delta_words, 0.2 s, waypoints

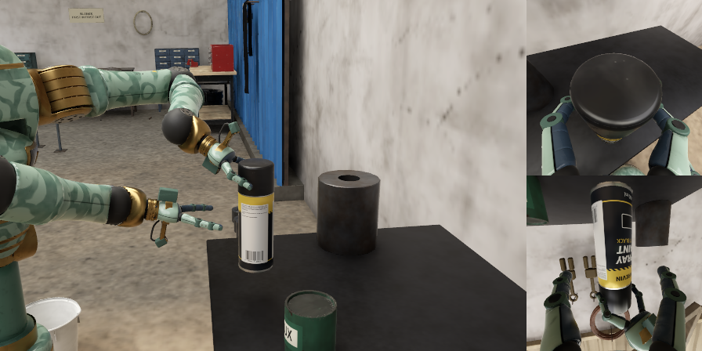R -93 313 803, 94 23 25, -26 0 97, 83, tips 0 -50 96, 0 49 97. L -16 250 821, 80 50 -32, -38 0 -93, 58, tips 0 35 96, 0 -34 97. Camera 478, 0 28 96, 100 1 0

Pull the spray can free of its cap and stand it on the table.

R right 31 down 3 away 9 tipaway 0t500500500i500500500 L up 1 close 14t500464490i500549477
